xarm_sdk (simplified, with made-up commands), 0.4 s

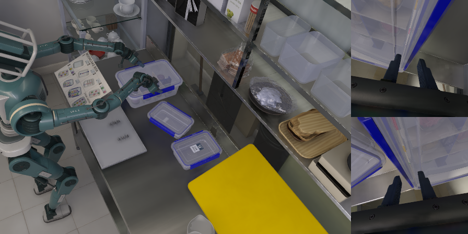R 771 -114 135, 67 7 -74, 0 100 9, 34. L 773 137 133, 68 -7 -73, -1 99 -10, 34. Base. Camera 36 -1289 1508, 40 52 -76, 86 -49 11
right.set_servo_cartesian([770.9, -114.1, 135.1, 173.2, 41.8, 175.6])
right.set_gripper_position(266)
left.set_servo_cartesian([773.1, 137.0, 132.9, -172.0, 42.2, -173.9])
left.set_gripper_position(263)
base.move(0.0, 0.0, 0.0)

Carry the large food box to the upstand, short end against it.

right.set_servo_cartesian([769.8, -115.9, 152.2, 173.8, 41.3, 175.5])
right.set_gripper_position(328)
left.set_servo_cartesian([771.1, 135.1, 151.9, -172.1, 41.9, -174.2])
left.set_gripper_position(265)
base.move(0.2, 0.0, 0.0)
